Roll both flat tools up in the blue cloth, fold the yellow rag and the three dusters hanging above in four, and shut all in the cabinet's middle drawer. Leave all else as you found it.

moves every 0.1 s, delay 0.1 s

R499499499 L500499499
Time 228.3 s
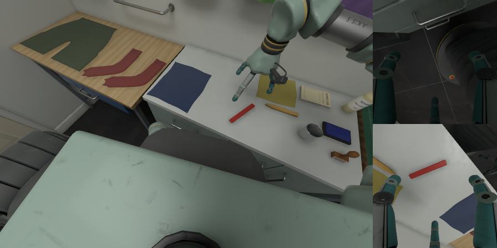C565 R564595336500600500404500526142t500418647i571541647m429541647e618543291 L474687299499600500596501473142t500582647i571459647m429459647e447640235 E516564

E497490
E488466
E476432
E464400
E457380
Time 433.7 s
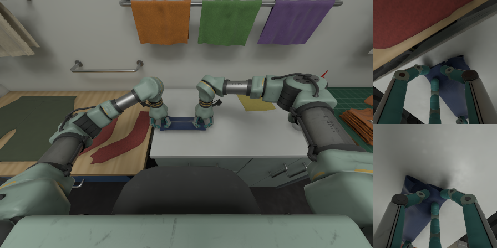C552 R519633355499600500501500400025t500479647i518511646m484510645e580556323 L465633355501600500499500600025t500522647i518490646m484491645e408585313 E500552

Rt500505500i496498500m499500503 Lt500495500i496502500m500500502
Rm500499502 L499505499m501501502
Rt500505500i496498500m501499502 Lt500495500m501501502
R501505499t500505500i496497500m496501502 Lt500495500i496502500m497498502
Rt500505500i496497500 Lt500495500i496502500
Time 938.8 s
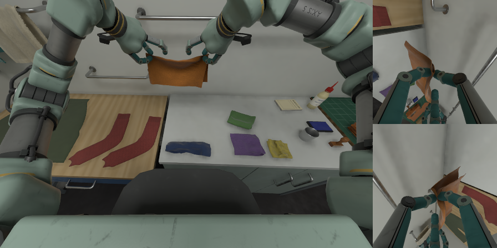C552 R515551371476571567449549429032t500496643i511508646m453527647e594527312 L466551373528571565454450574032t500503644i511491645m453473647e401556315 E500552

R500519499e498525500 L500519498e503524502
R501512499e499518500 L500512498
hold
hold
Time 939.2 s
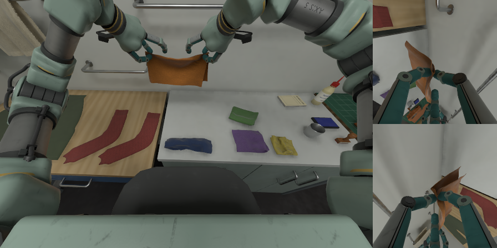C552 R516549372476571566449549429032t500496643i511508646m453527647e595526313 L467549374528571565454450573032t500503644i511491645m453473647e403554316 E500552

R500499498
hold
hold
hold
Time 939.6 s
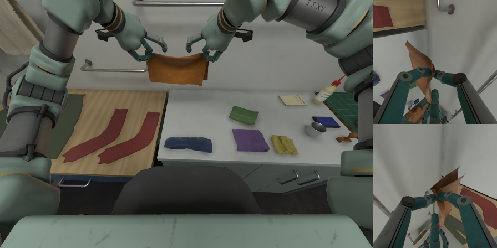C552 R516548372476571566450549429032t500496643i511508646m453527647e595525313 L467548373528571565453450573032t500503644i511491645m453473647e403554315 E500552

hold
R501500499 L501500500
R502500500 L502500500
R504502502 L504502502
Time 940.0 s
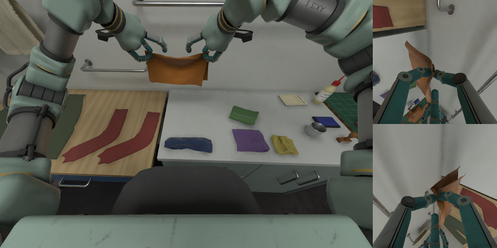C552 R516549372476571566450549429032t500496643i511508646m453527647e595525313 L467549373528571565453450573032t500503644i511491645m453473647e403554315 E500552

R506503504 L506504503
R509505506 L508506505
R511507507 L510507507499500500500
R512509508 L511508509
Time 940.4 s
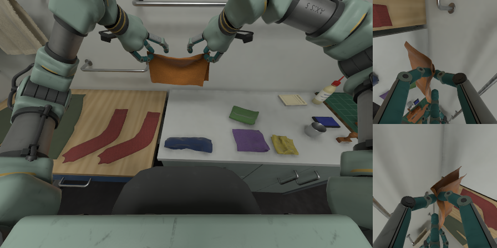C552 R518550373476571566450549429032t500496643i511508646m453527647e597527312 L469550375528571565453451573032t500503644i511491645m453473647e406556316 E500552

R513510509499500500500 L512510510
R514511511 L513512511
R515513512499500500500 L514513512499500500500
R516514513 L515514512
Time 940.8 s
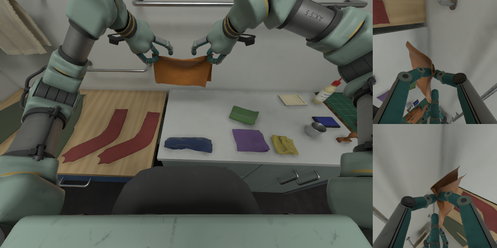C552 R522553376476571566450549429032t500496643i511508646m453527647e599530312 L472553378528571564453451574032t500503644i511491645m453473647e409558317 E500552

R516515513499499500500 L515515513
R516516513 L515516513499500501500
R516516513499500500500 L515517513
R516517512 L515518513
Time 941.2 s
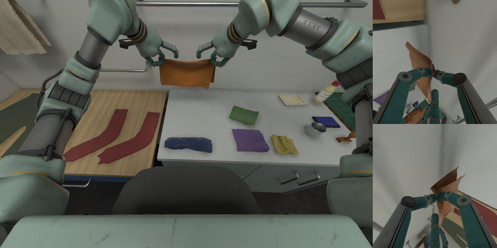C552 R527558381475572565450548428032t500496643i511508646m453527647e602534311 L477558382527572563453452574032t500503644i511491645m453473647e414561319 E500552

R516517512499500500500 L515518512499500500500e521518504
R515518512 L514518512
R514518512499500500500 L514518512
R514518512 L513518511499500500500
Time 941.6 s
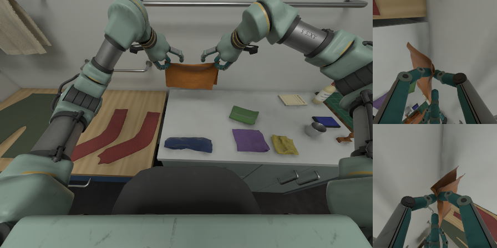C552 R533565386475573564450547427032t500496643i511508646m453527647e604540311 L483566388527573562454453575032t500503644i511491645m453473647e421567321 E500552

R513519511499500499500 L512519511
R513519511 L513519511
R513520511499500500500 L512520511499500500500
R513521512499500500500 L513521511
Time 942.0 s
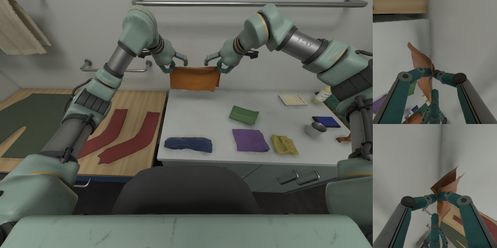C552 R537571390476574563450546427032t500496643i511508646m453527647e605544310 L487572392527574561454454576032t500503644i511491645m453473647e426571321 E500552

R514521512498500500500 L513522511499500500500
R513523512 L513523512499500500500
R513523512499500500500 L513523512
R513524511499500500500 L512524511499500500500
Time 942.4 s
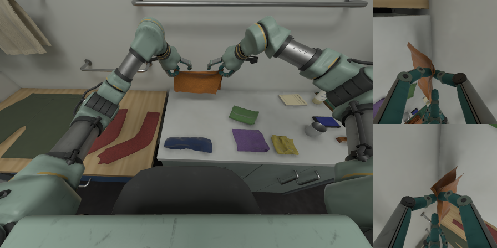C552 R542579394476575562450545426032t500496643i511508646m453527647e606549310 L491580396527575560454455577032t500503644i511491645m453473647e431574321 E500552

R512523511499500500500 L512524510499500500500
R511524510498500500500 L510523509
R509523508 L508523508498500500500
R507523506 L506522506
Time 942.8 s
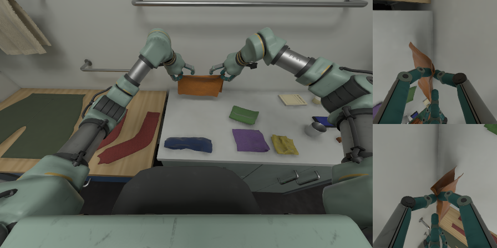C552 R545586398475576560450544425032t500496643i511508646m453527647e606552310 L495587399527576559454456577032t500503644i511491645m453473647e434576321 E500552

R505521504499500500500 L504522503498500499500
R503521500498501500500 L502521498498500499500
R501520495497501500500 L501520493497500500500
R499519487496500500500 L499519486497500500500
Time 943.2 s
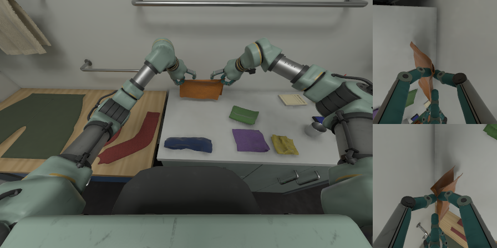C552 R548594400475577559450542424032t500496643i511508646m453527647e606556310 L497595401527577557454458578032t500503644i511491645m453473647e437579320 E500552

R499518480496500500500 L498517480496500500500e498516494
R499516476496500500500 L498515475496500500500
R498514474496500500500 L498513473496500500500
R499512474496500500500 L498511473496500500500
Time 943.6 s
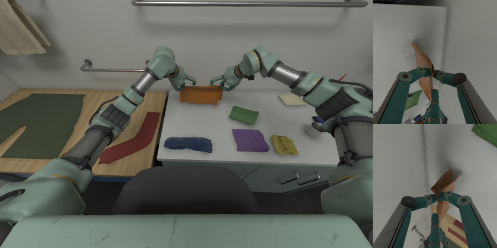C552 R548601394476580555450538423032t500496643i511508646m453527647e609560308 L497601395527580554454462580032t500503644i511491645m453473647e435586318 E500552

R498510473496500500500 L498510473496500500500
R498510472496500500500 L499510473496500500500
R498510472496500500500 L499510473496500500500
R498511474 L498511474
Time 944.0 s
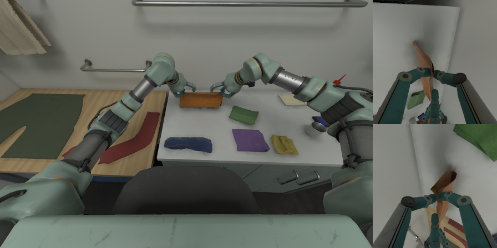C552 R547605386475582552450535421032t500496643i511508646m453527647e612561305 L497605387527582550454465582032t500503644i511491645m453473647e431589316 E500552

R499512475497500500500 L498512475497500500500
R499513476497500500500 L498514475496500500500
R499515476496500500500e506504494 L498515476496500500500
R499516477496500500500 L498516477496500501500
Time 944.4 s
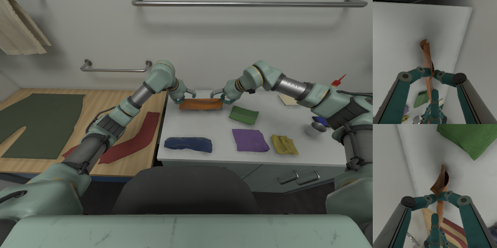C552 R547609378475584549450532420032t500496643i511508646m453527647e615563302 L496610379527584548454468583032t500503644i511491645m453473647e428593314 E500552

R498516477 L499516477497501501500
R498517477498499500500 L499516477
R499517477 L498517477e496517488
R499517477 L498517477499500500500
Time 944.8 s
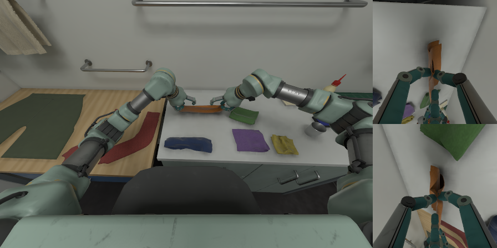C552 R547615372475585547450530419032t500496643i511508646m453527647e617564300 L496615372527585545454470584032t500503644i511491645m453473647e427595312 E500552

R499516478 L499517478
R499516478 L499516478
R499516479 L499516478
R498515479 L498515479
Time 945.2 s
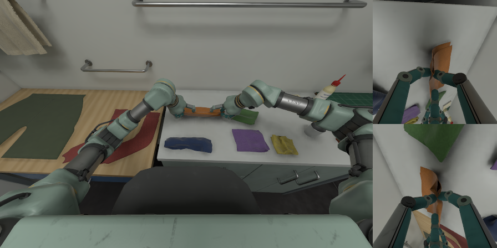C552 R547622364475585546450529418032t500496643i511508646m453527647e620568296 L496622365527586544454471584032t500503644i511491645m453473647e424602307 E500552

R498515479 L498514479
R499513480 L498513480
R499512480 L499512481
R499511482 L499511482
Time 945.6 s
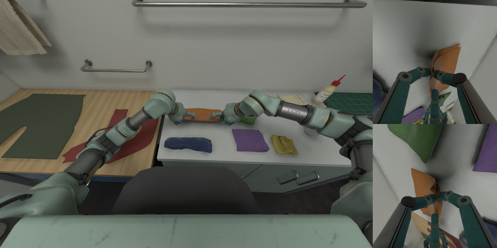C552 R547627358475585546450529418032t500496643i511508646m453527647e622571293 L496627358527586544454471584032t500503644i511491645m453473647e422606303 E500552

R498510483 L499509483
R498508485 L498507485
R499506486 L498506486
R499504488 L499505488
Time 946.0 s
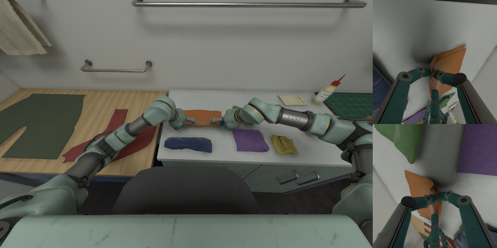C552 R547630352475585546450529418032t500496643i511508646m453527647e623573291 L495630354527586544454471584032t500503644i511491645m453473647e421609301 E500552

R499503490 L499503490
R499502492 L499502492e501507495
R499501494 L499501494e501506496
hold
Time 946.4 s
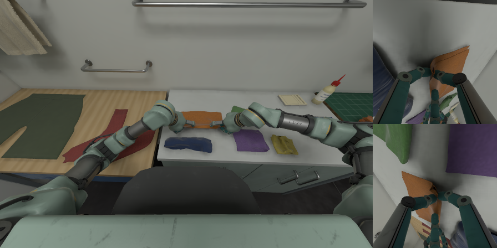C552 R547632350475585546450529418032t500496643i511508646m453527647e623574290 L495632351527586544454471584032t500503644i511491645m453473647e420611299 E500552

hold
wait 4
R498498500 L498499499
hold
hold
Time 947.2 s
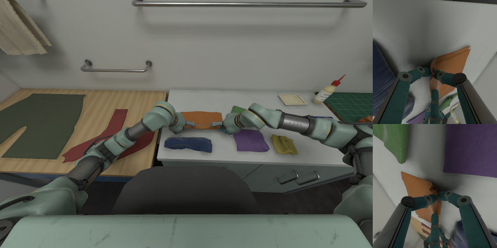C552 R546632349475585546450529418032t500496643i511508646m453527647e623574290 L495632350527586544454471584032t500503644i511491645m453473647e420611299 E500552

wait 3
Lt500504499i502501501
hold
Lt500504499
Lt500504499
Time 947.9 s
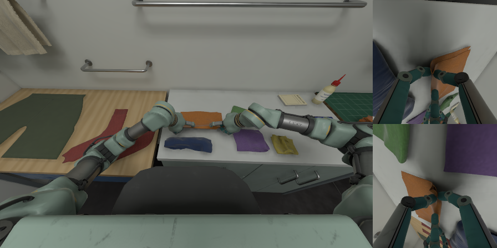C552 R546632349475585546450529418032t500496643i511508646m453527647e623574291 L495632350527586544454471584034t500506643i513492646m453473647e420611299 E500552

Lt500505500
Lt500506501
Lt500507502
Lt500507502
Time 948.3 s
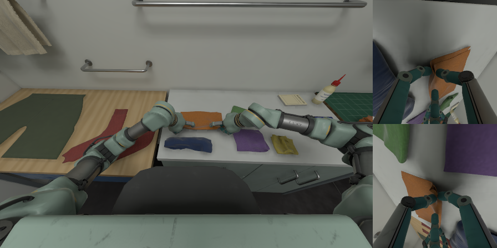C552 R546632349475585546450529418032t500496643i511508646m453527647e623574291 L495632350527586544454471584039t500513643i513492646m453473647e420611299 E500552

Lt500507502
Lt500507501
Lt500507501
Lt500507501
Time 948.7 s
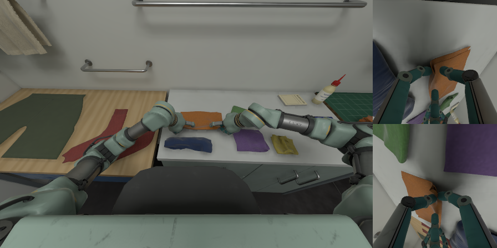C552 R546632349475585546450529418032t500496643i511508646m453527647e623574291 L495632350527586544454471584045t500522645i513492646m453473647e420611299 E500552

Lt500508501
Lt500507501
Rt500496499i502499501 Lt500507500
Lt500507500
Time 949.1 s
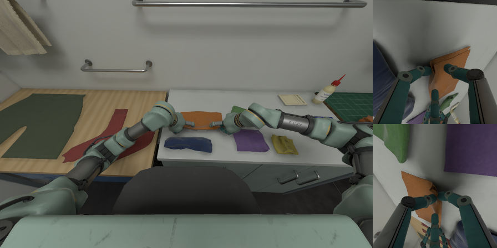C552 R546632349475585546450529418033t500496643i511508646m453527647e623574291 L495632350527586544454471584051t500531647i513492646m453473647e420611299 E500552

Rt500495500 Lt500507500
Rt500493502 Lt500508500
Rt500492502 Lt500506500
Rt500492502 Lt500504500
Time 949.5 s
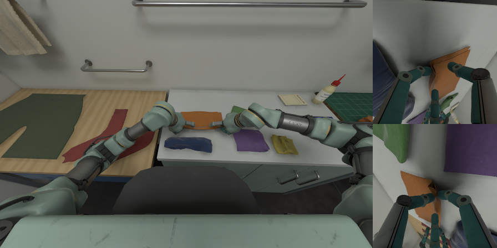C552 R546632349475585546450529418038t500488643i513507647m453527647e623574291 L495632350527586544454471584057t500540647i513492646m453473647e420611299 E500552

Rt500492502
Rt500492502
Rt500492502
Rt500492501
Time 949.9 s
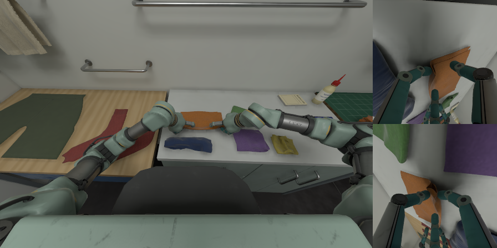C552 R546632349475585546450529418045t500478645i513507647m453527647e623574291 L495632350527586544454471584059t500543647i513492646m453473647e420611299 E500552

Rt500493501
Rt500493500
Rt500493500
Rt500492500
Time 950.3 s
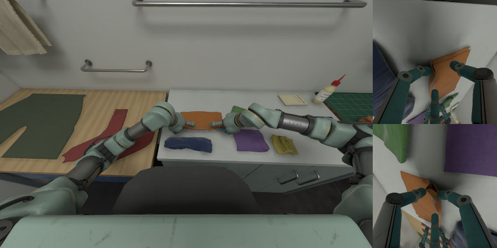C552 R546632349475585546450529418051t500469646i513507647m453527647e623574291 L495632350527586544454471584059t500543647i513492646m453473647e420611299 E500552

Rt500492500 L499498499
R500498497t500492500 L498497496
R501497494499501500500 L496495493499500500500
R503494491498501500500 L494490491497500500500
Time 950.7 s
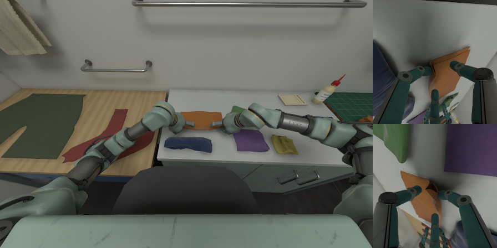C552 R546632349475585546450529418057t500460646i513507647m453527647e623574291 L495632350527586544454471584059t500543647i513492646m453473647e420611299 E500552

R504490490496500500500 L492485491494500500500
R505484493494500500500e504485501 L491475494492500500500
R506478496493500500500e504479503 L490469497490500500500
R506474498492500500500e502478505 L492469500491504501500
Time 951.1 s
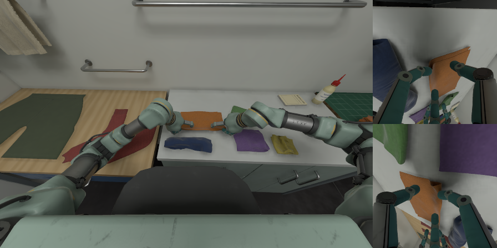C552 R548629347475587543450526418059t500457646i513507647m453527647e625572290 L493628348527588540454475585059t500543647i513492646m453473647e418607301 E500552

R505473499492500500500 L495476500493508503500
R503477499492503500500 L497483500495512504500
R502481499493506500500 L498487501497515504500
R500486499493509499500 L498488502497516504500
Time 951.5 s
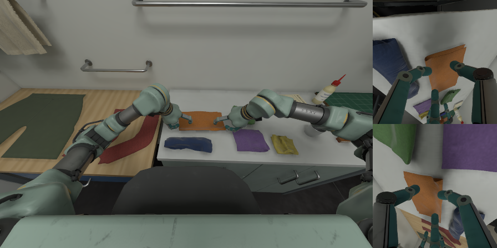C552 R550622346475590535449519416059t500457646i513507647m453527647e625565291 L491620347527591530461482590059t500543647i513492646m453473647e416597307 E500552

R500488499494510499500 L498489503498517504500
R499490498494511499500 L499490504498517505500e507490508
R500490498495511499500 L499491504499517505500
R500491498495511499500 L499491505498517505500
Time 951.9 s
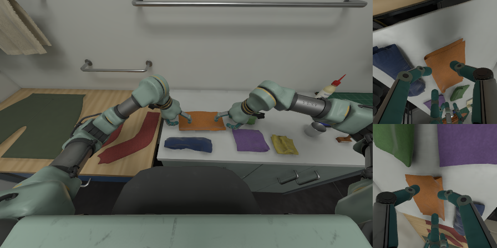C552 R550618346480593531439513421059t500457646i513507647m453527647e623562294 L491617349527594522481483597059t500543647i513492646m453473647e417592311 E500552

R500491498495511499500 L499492506498517504500
R499491498494512499500 L500492507498517504500
R499492498494512500500 L500493507499517504500
R499492498494511500500 L499493508499517505500
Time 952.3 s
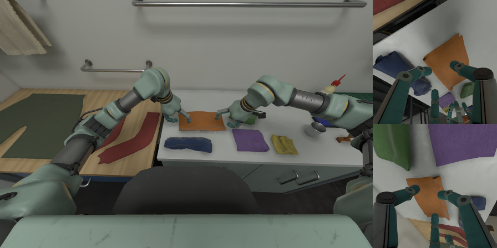C552 R551616346484595528431509428059t500457646i513507647m453527647e622561296 L491615350526595515499485599059t500543647i513492646m453473647e419589313 E500552

R499493498495511500500 L499494509499517505500
R499493498495511499500 L500494510498517505500
R499493498495511499500 L500494511498517504500
R499494498494511499500 L500494511498517504500
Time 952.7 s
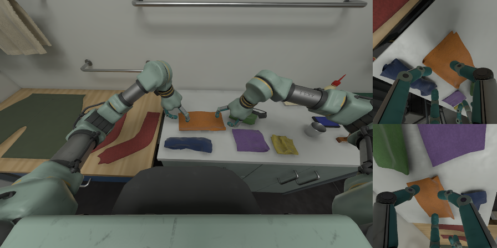C552 R551613345488597523421505438059t500457646i513507647m453527647e619559299 L491613354522597508521488597059t500543647i513492646m453473647e423584316 E500552

R499494497494511499500 L500495512499516504500
R499495497494511499500 L500496513499516505500
R500495497495512499500 L500496513499517505500e521493507
R499496497495512499500 L500497514499517505500
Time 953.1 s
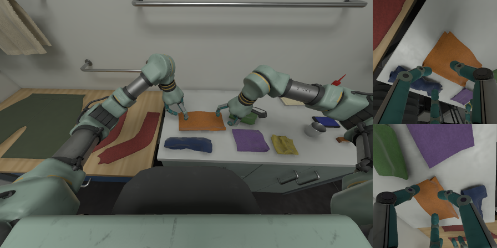C552 R551612344491598518414502448059t500457646i513507647m453527647e617558301 L491612358518598502539491592059t500543647i513492646m453473647e428581319 E500552

R499496497495511499500 L500497514499516504500
R499497497495510500500 L500497514499515504500
R499497497495509500500 L500498513499514504500e518486507
R499498498496508500500 L500498511499513503500e516487506
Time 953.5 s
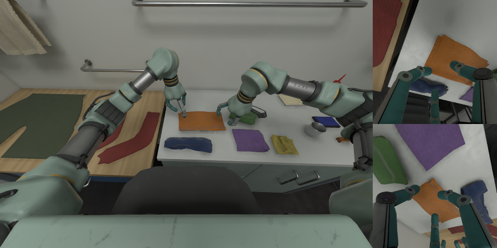C552 R551611344494599513409500459059t500457646i513507647m453527647e616557302 L491612363513599497555495583059t500543647i513492646m453473647e434578321 E500552

R499498498497507499500 L500498510499511503500e515488505
R499498498498505499500 L500498507499508502500
R499498498498504500500 L499498505500505501500
L499498502500503501500
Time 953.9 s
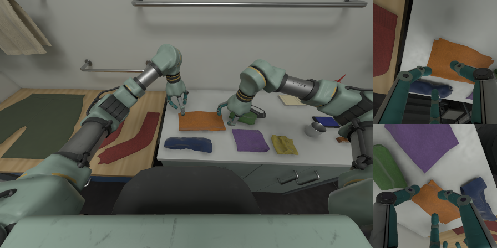C552 R551611343495599510406499466059t500457646i513507647m453527647e615557303 L491612366509599494565499576059t500543647i513492646m453473647e438574322 E500552

hold
R499499499
L499499499
hold
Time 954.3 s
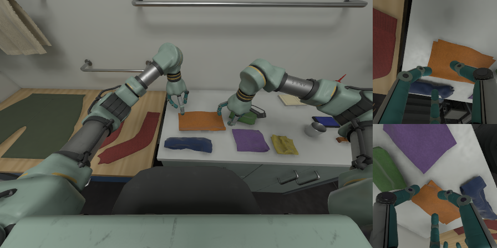C552 R551611343495599509405498468059t500457646i513507647m453527647e615557303 L491611367508600494567499575059t500543647i513492646m453473647e438574322 E500552

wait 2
R497498499 L497498498 B500500498
R495498500500499499500 L495498498500499499500 B500500496
R494498501 L492498498 B500500494
R492499502500498500500 L490499498500498500500 B500500493
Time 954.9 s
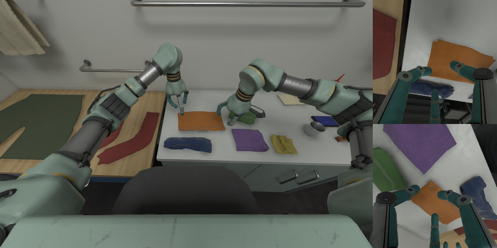C552 R550611343495600509405498468059t500457646i513507647m453527647e614557303 L491611367508599494566499575059t500543647i513492646m453473647e438574322 E500552

R490499503500498500500 L488499498500498500500 B500500491
R488499504500497500500 L486499497500497500500 B500500489
R486498504500497500500 L483498497500497500500 B500500487
R484498505501496500500 L481498497500496500500 B500500486
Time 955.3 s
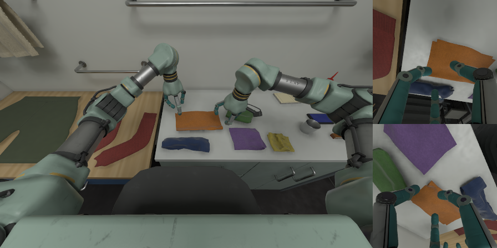C552 R548611344495600509406498465059t500457646i513507647m453527647e612557305 L487611366508599494565499576059t500543647i513492646m453473647e434574322 E500552

R482498505501496500500 L479498496500496500500 B500500484
R481499505500496500500 L478498496500495500500 B500500483
R480499506500496500500 L477499495500495500500 B500500481
R478499506500495500500 L475499495500495500500 B500500480
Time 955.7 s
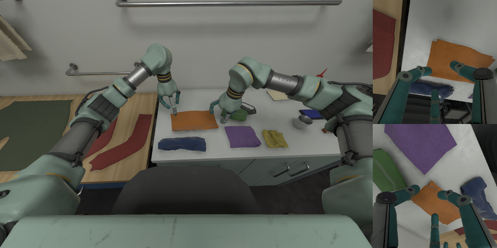C552 R543611346495599509408498462059t500457646i513507647m453527647e608557308 L481611366509599495561499579059t500543647i513492646m453473647e428574321 E500552

R476499506500494500500 L473499494500495500500 B500500479
R475499506500494500500 L472498494500495500500 B500500478
R474498505500494500500 L471498493500494500500 B500500477
R474498506500494500500 L470498492500494500500 B499500476
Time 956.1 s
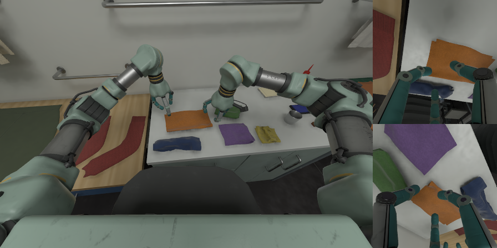C553 R535611347494600508410498456059t500457646i513507647m453527647e601557311 L473611363509599495557499582059t500543647i513492646m453473647e419574318 E500552

R473498505501494500500 L469498491500494500500 B499500476
R472499505501494500500 L469498490500494500500e476504489 B500500475
R471499504501494500500 L469498490500493500500 B500500475
R471499505500493500500 L469499491500493500500 B500500474
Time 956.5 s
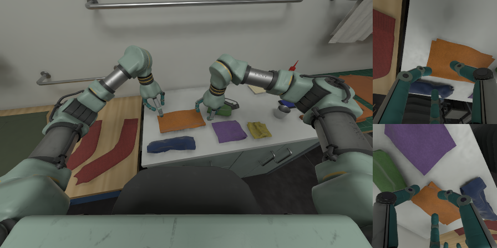C551 R527612349494599508413499450059t500457646i513507647m453527647e595558316 L464612361509599496551498586059t500543647i513492646m453473647e412575314 E500552

R471499504500493500500 L469499490500493500500 B500500474
R471498503500493500500 L470498488500494500500 B500500475
R472498503500494500500 L470499488500494500500 B500500475
R472498502500494500500 L471498487500494500500 B500500475
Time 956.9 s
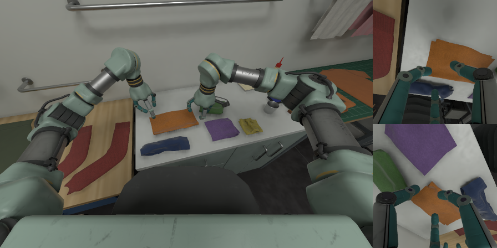C551 R518612351493600507418499443059t500457646i513507647m453527647e586557318 L454612358510599497544498590059t500543647i513492646m453473647e403576310 E500552

R473499502500494501500 L472499487500494500500 B500500476
R473499501500494501500 L473499487500494500500 B500500477
R474499500500494500500 L474499487500494500500 B500500478
R476499500501494500500 L476498488500494501500 B500500478
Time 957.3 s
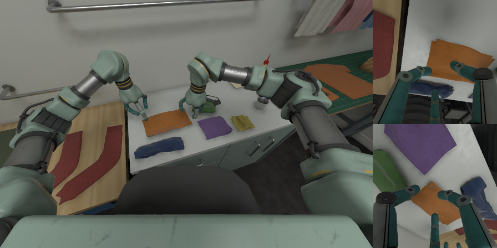C553 R509614352492599507422498438059t500457646i513507647m453527647e578559322 L445614354510599498538498593059t500543647i513492646m453473647e395577304 E500552

R477499499501495500500 L477498488500494501500 B500500479
R479499499500495500500 L478498488500495500500 B500500481
R480498499500495500500 L480498488500495500500 B500500482
R481498499500496500500 L482498489500496500500 B500500484
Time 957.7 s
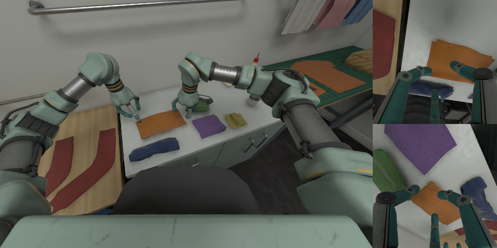C552 R506615355492600506426499432059t500457646i513507647m453527647e576560326 L441616352510599499531498595059t500543647i513492646m453473647e393578300 E500552

R483498498500496501500 L484498489500496500500 B499500485
R485499498500497501500 L485499490499497500500 B499500487
R487499498500497501500 L487498491500497500500e493503492 B500500488
R489499498500497500500 L490498492500497500500 B500500490
